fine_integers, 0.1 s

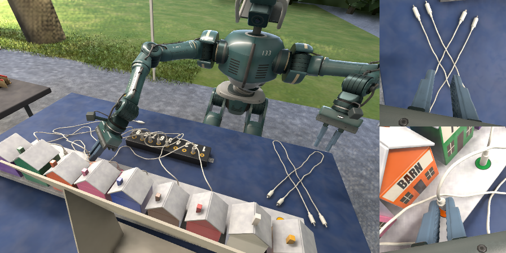R 691 -460 63, 52 -45 -73, -64 -76 2, 10. L 466 293 171, 34 -12 -93, -33 -94 0, 24. Base. Camera 1067 -26 597, -77 -19 -62, -29 96 7
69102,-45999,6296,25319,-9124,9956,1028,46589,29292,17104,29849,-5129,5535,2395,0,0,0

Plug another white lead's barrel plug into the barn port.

69035,-45923,5496,25325,-9122,9966,0,46587,29295,17106,29848,-5130,5536,2395,7,-5,1
